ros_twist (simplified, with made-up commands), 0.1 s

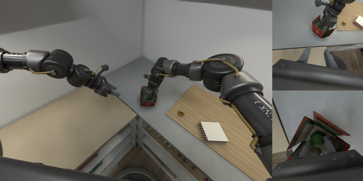R 618 -4 852, 12 17 -98, 79 -61 -1, 42. L 505 180 999, 38 -51 -77, -80 -60 0, 45. Base. Camera 130 12 1424, 68 10 -73, 14 -99 0

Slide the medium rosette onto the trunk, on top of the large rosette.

right_twist: {linear: {x: 0.000, y: 0.000, z: 0.000}, angular: {x: 0.00, y: 0.00, z: 0.00}}
right_gripper: {position: 0.053}
left_twist: {linear: {x: 0.000, y: 0.000, z: 0.000}, angular: {x: 0.00, y: 0.00, z: 0.00}}
left_gripper: {position: 0.045}
cmd_vel: {linear: {x: 0.000, y: 0.000}, angular: {z: 0.00}}
